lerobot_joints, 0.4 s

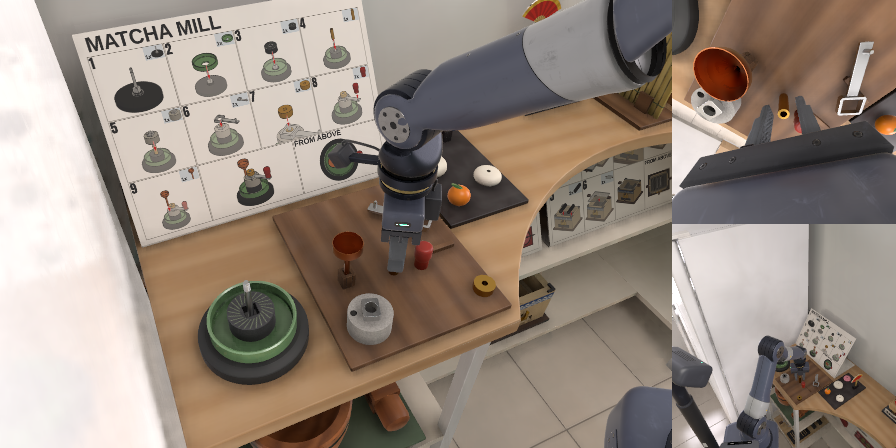R joints 34 39 90 0 51 -35, 430 -253 52, -1 0 -100, 1 -100 0, 35. Torso joints 516. Camera 453 244 596, 9 -70 -71, -99 -14 1
{"j1.pos": 34.3, "j2.pos": 39.3, "j3.pos": 89.9, "j4.pos": -0.1, "j5.pos": 51.1, "j6.pos": -35.1, "grip.pos": 32, "t1.pos": 515.9}

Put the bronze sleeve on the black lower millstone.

{"j1.pos": 34.3, "j2.pos": 40.0, "j3.pos": 90.2, "j4.pos": -0.1, "j5.pos": 50.1, "j6.pos": -35.1, "grip.pos": 32, "t1.pos": 515.9}
